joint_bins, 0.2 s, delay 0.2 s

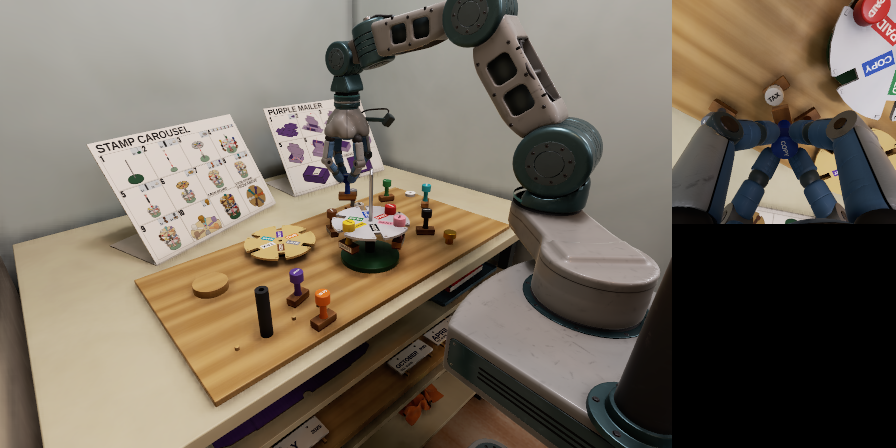R joints 41 -55 29 81 1 69 -69, 615 -9 161, 1 0 -100, 15 99 0, 20, tips 0 -19 157, 20 0 157, 0 20 157, -19 0 157. Torso joints 586. Base. Camera -85 543 452, 73 -53 -43, -60 -80 -2

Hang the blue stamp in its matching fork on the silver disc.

132 116 125 145 130 114 122 9 128 128 128 128 128 128 128 128 128 128 128 128 128 128 128 128
